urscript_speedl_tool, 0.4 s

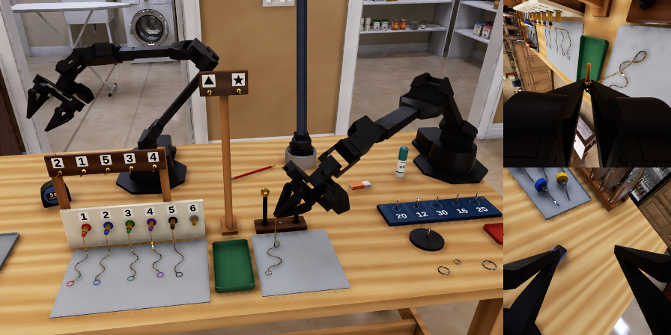R -564 432 1017, -54 73 -42, -82 -34 46, 66. L 58 540 744, -72 66 -20, 64 75 17, 6. Camera 1477, 0 49 87, 100 1 0

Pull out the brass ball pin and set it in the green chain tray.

speedl(in_tool([0.000, 0.000, 0.000, 0.00, 0.00, 0.00]), a=5) # right
rq_move(0) # right
speedl(in_tool([-0.027, -0.126, -0.050, 0.25, -0.21, -0.16]), a=5) # left
rq_move(250) # left
